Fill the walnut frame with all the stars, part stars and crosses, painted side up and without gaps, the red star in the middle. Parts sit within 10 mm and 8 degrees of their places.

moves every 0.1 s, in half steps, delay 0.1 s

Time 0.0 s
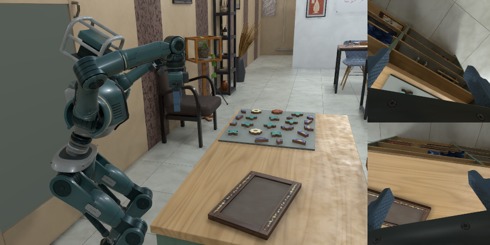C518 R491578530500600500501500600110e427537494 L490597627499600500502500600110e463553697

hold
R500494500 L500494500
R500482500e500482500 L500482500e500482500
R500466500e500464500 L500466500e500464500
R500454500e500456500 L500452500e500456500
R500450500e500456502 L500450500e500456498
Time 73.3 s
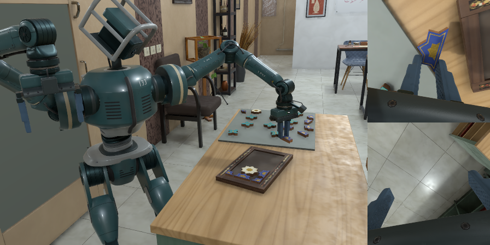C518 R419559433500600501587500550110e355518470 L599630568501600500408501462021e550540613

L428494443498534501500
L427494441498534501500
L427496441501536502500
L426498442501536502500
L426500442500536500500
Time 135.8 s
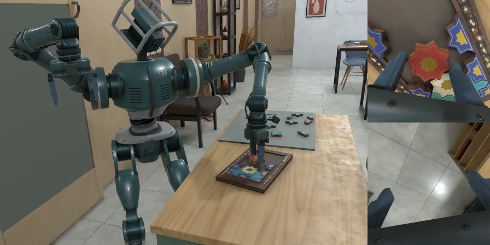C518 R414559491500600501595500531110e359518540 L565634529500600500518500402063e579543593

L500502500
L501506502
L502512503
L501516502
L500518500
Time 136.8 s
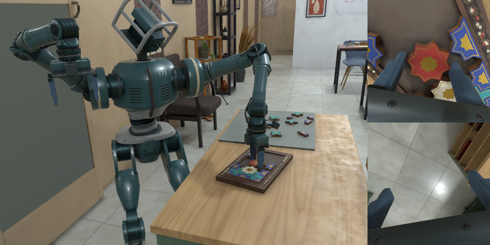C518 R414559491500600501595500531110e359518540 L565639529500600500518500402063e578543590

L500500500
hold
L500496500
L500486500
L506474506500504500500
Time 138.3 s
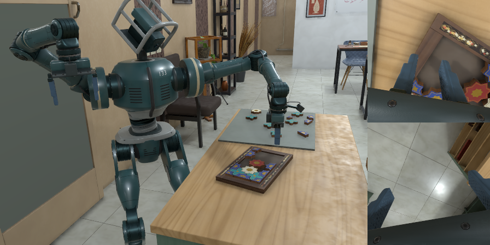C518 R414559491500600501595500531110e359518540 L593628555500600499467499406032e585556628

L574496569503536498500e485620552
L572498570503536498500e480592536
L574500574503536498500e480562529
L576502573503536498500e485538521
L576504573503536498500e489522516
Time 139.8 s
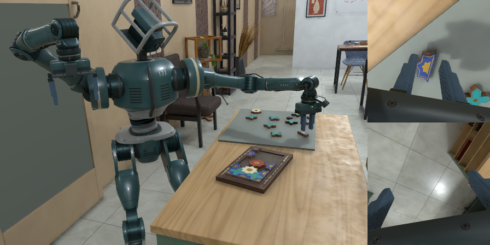C518 R414559491500600501595500531110e359518540 L637634598499600500405500468032e580586645

L501510502
L501522502
L500528500
L500526500
L500520500
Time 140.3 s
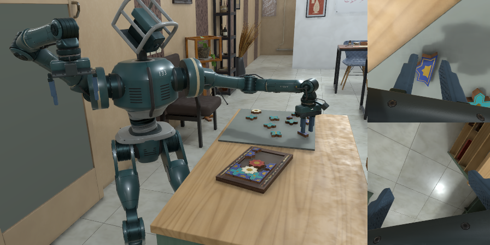C518 R414559491500600501595500531110e359518540 L637638598500600501405500468032e579587645

L502512499
hold
hold
L499498498499500498468
hold
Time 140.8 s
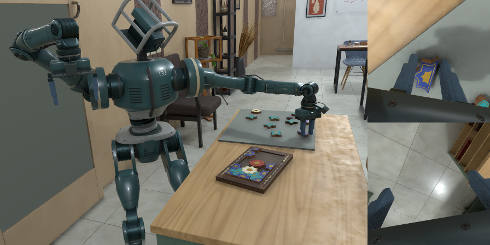C518 R414559491500600501595500531110e359518540 L637641598500600500405500468032e579587645

hold
hold
L500498500
L500488500
L496474498
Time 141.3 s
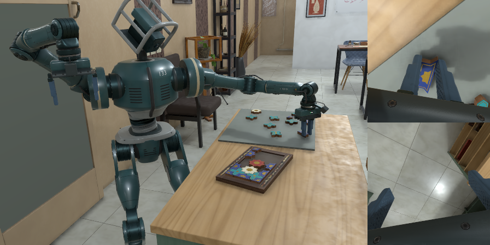C518 R414559491500600501595500531110e359518540 L637640598500600500405500468021e579587645

L479468485500504500500
L458468470501508502500
L438472454501516502500
L424480442500522500500
L416486437500524500500
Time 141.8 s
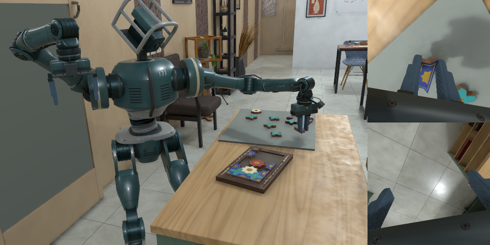C518 R414559491500600501595500531110e359518540 L629633591500600500403500475021e579588646

L415488435499526503500
L415490435499526503500
L415492435498526501500
L414492434498528501500
L414494434499528503500
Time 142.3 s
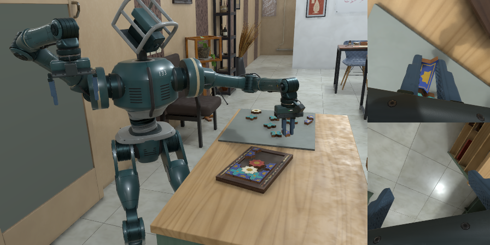C518 R414559491500600501595500531110e359518540 L605629574501600500400501499021e581584644

L414496434499526503500
L414496434498526501500
L413498436498526501500e508374422
L412502435499526503500e498394407
L411504433499528503500e491416402
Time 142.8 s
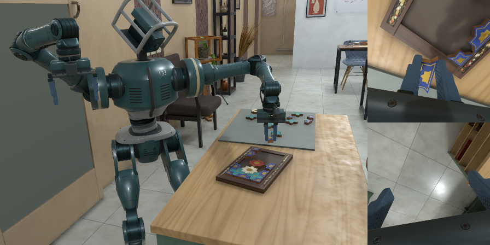C518 R414559491500600500595500531110e359518540 L585628558501600500402501521021e585557629

L411504433499528503500e484440399
L415506435498526501500
L420510439498526501500
L431514446498524501500
L445516457499520503500
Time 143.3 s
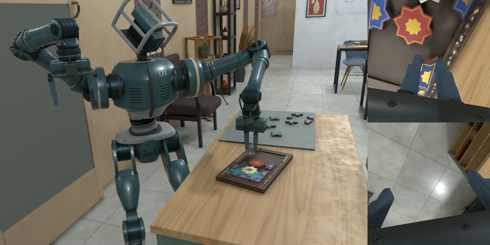C518 R414559491500600501595500531110e359518540 L561629541501600501411500545021e581541602

L465516470498514501500
L479518482498506501500
L490512492498502501500
L497504495
hold
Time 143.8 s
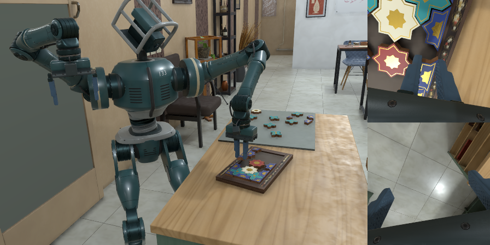C518 R414559491500600501595500531110e359518540 L550634532500600500417500556021e577540590

hold
L501504502
L504508502
L503512501
L502516499
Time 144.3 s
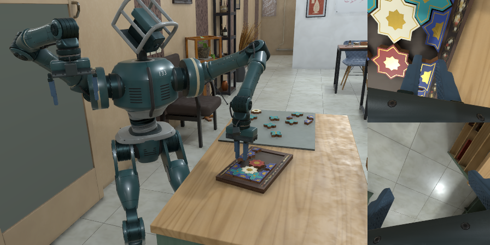C518 R414559491500600501595500531110e359518540 L551635532500600500417500556021e577540590

L500516500
L498514501
L498510501
L498506501
L498506501
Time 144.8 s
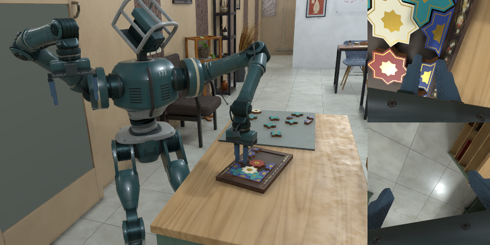C518 R414559491500600501595500531110e359518540 L551638532500600500417500556021e577541589

L498504501500500500510
L500502500500500500505
hold
hold
L500498500
L500488500
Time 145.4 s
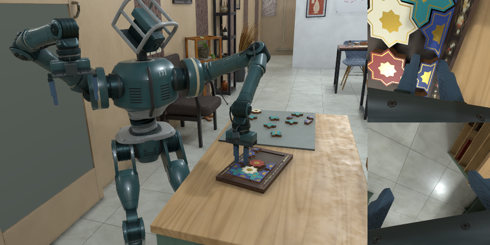C518 R414559491500600501595500531110e359518540 L551639532500600500417500556026e577542588

L502478503
L512472523e514498538
L525470548500498500540
L538474568500496500540
L546480582502494499540
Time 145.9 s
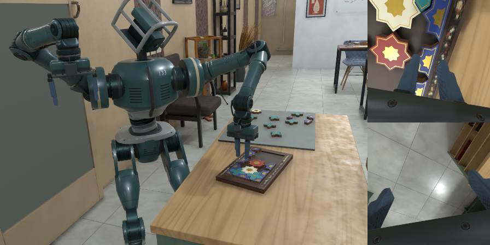C518 R414559491500600501595500531110e359518540 L553633538500600500417500556029e580541597

L551484589502494499536
L550488591502494499500e521590640
L542494580e510624626
L533496564502496499500
L529496555e477656573
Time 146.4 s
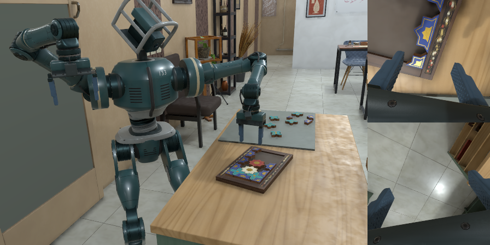C518 R414559491500600501595500531110e359518540 L565629561500600499415500552074e585560632

L536498565502496499500e457644567
L546498585502494499500e443606575
L550498596503494498500e442558581
L551498598503494498500e446520580
L550498596503494498500e445514574
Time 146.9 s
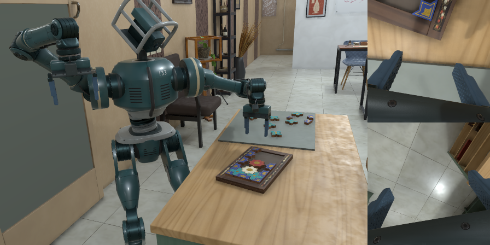C518 R414559491500600501595500531110e359518540 L574628578499600499413500550074e573594653

L550498596503494498500e442520562
L552500595
L552502595502496499500
L550504596502494499500
L550504596502494499500
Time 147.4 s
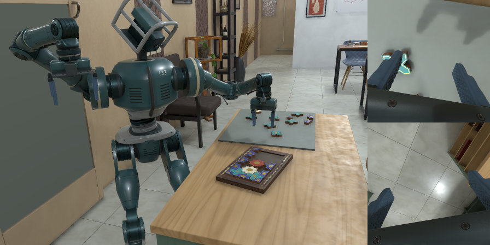C518 R414559491500600501595500531110e359518540 L589628606500600499411500545074e558600669

L548506593503494498500
L545510587
L540512576502496499500
L535514563502496499500
L525516543502496499500
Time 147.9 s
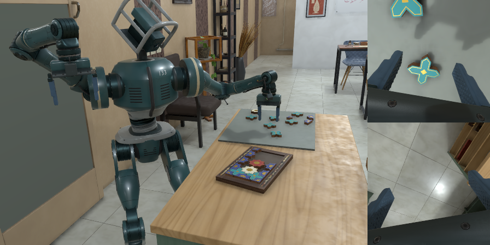C518 R414559491500600501595500531110e359518540 L601631630500600499409500541074e548600676

L515518528
L508514514
hold
hold
L498508501
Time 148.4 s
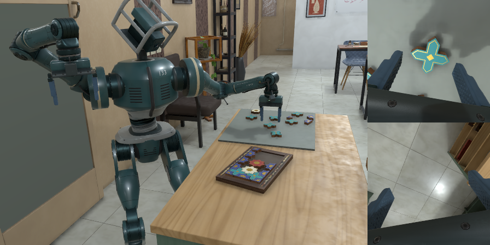C518 R414559491500600501595500531110e359518540 L605634637500600500408500539074e546600677

L497516502
L498520501500502500500
L499520498
L500516500
L500508500
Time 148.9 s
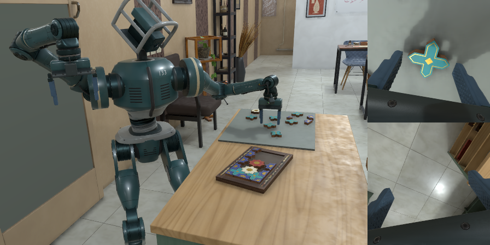C518 R414559491500600501595500531110e359518540 L604639637500600500408500540074e544601678

L500504500
hold
hold
L498500501500500500460
L498500501500500500460
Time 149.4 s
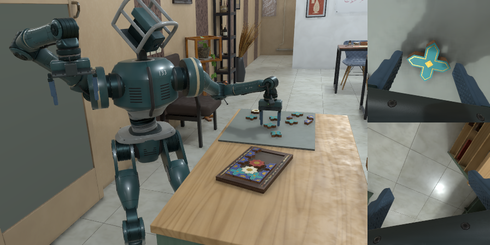C518 R414559491500600501595500531110e359518540 L604640637500600500408500540074e544601678

L500500500500500500460
L500500500500500500490
L500498500500500500490
L500486500500500500490
L498474497
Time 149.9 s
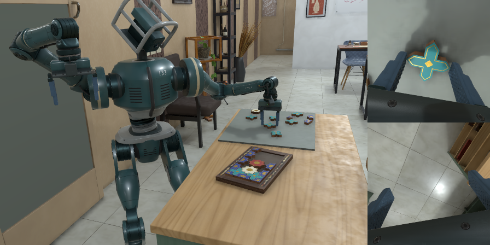C518 R414559491500600501595500531110e359518540 L604640637500600500408500540063e544601678

L490468476
L478468450
L466474427500502500500
L459480412498504501500
L458484406498506501500
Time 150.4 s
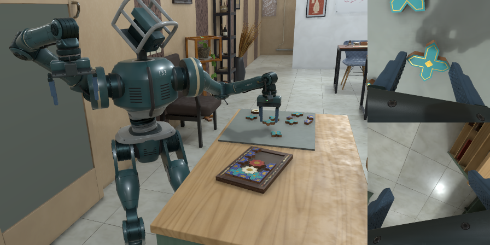C518 R414559491500600501595500531110e359518540 L599632627500600500409500541063e548600676

L454488404
L453490402498504501500
L455492401498506501500
L455494401498506501500
L455494401498506501500
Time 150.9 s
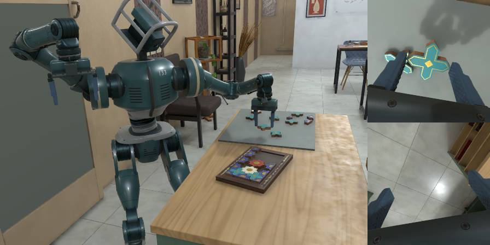C518 R414559491500600501595500531110e359517540 L587629601500600501411500545063e561598666

L455494401498506501500
L454496399498506501500
L455496401498504501500
L455498401497504502500
L455500401497506502500
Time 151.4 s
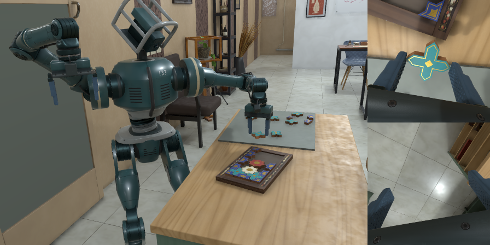C518 R414559491500600500595500531110e359517540 L575627574501600501413500549063e580582647

L456500403498506501500e527366384
L455502401498506501500e507384371
L454506399
L454508404497504502500
L457510409497506502500e470446387
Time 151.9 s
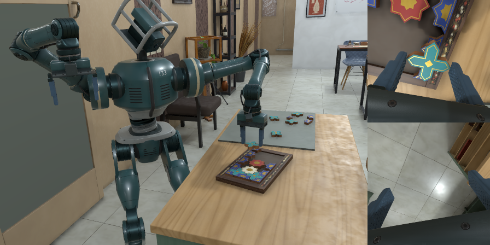C518 R414559491500600500595500531110e359518540 L563628547501600501415500553063e585550614

L463512422497506502500
L471514435498504501500
L480516456498504501500
L486518471
hold
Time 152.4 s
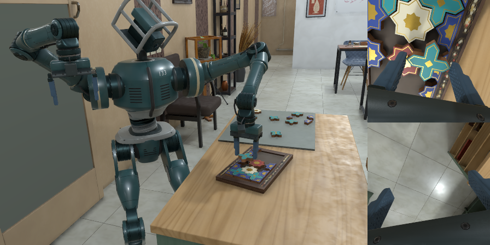C518 R414559491500600501595500531110e359518540 L554632529500600501417500556063e578542590

L500504496
hold
hold
L500502500
L501504502
L501508502
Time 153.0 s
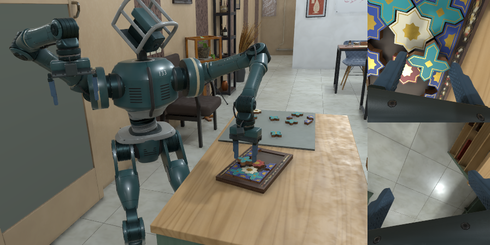C518 R414559491500600501595500531110e359518540 L553633527500600500418500557063e577543588

L500512500
L500512500
L500512500
L500510500
L500510500
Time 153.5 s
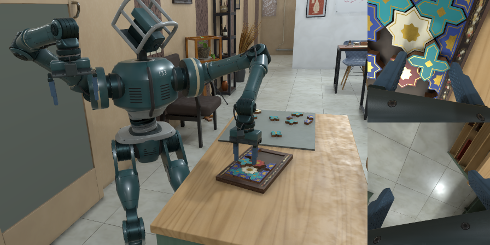C518 R414559491500600501595500531110e359518540 L554636527500600500417500556063e577544587

hold
L500504500500502500510
L499502498500502500504
L499500498500500500500
hold
